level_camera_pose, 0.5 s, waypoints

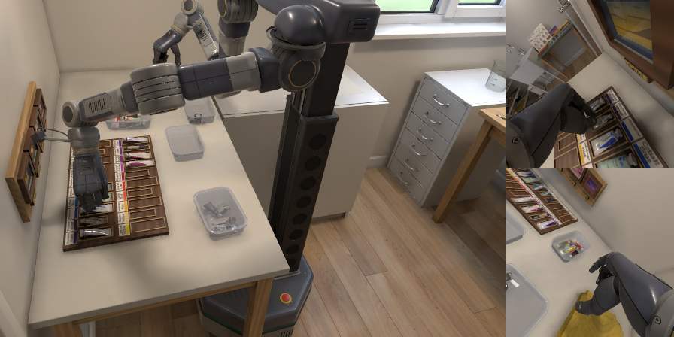R -269 650 1374, -1 100 -1, -85 -2 -53, 45, tips 15 5 125, 16 87 125, 6 43 74, -10 40 66, -22 39 60. L -355 734 708, 0 100 0, -30 0 95, 0, tips 14 -39 125, 18 -50 125, 7 -43 73, -10 -41 65, -21 -39 59. Base. Camera 804, 6 63 78, 100 -9 0
R433663594499600499415498447045t500500500i500500500m500500500r500500500l500500500 L411684427500600500470500595000t500500500i500500500m500500500r500500500l500500500 B500500500

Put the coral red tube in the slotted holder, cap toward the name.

R421663575498600493470492405016t500520500i500478500 Lt500496499i499498500
